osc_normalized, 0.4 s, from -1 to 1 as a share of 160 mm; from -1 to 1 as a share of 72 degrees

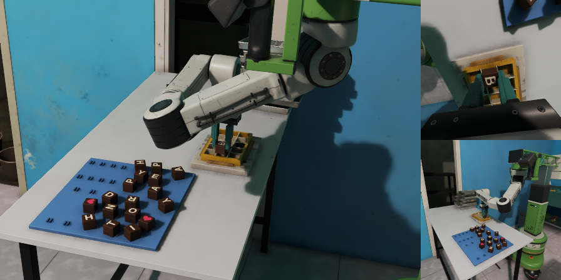R 582 -175 77, 0 0 -100, 100 -5 0, 29. Base. Camera 289 1256 811, 20 -87 -45, -97 -24 4

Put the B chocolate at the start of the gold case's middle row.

[-0.012, -0.024, -0.015, 0.002, -0.001, 0.016, 0.43, 0.000, 0.000, 0.000]
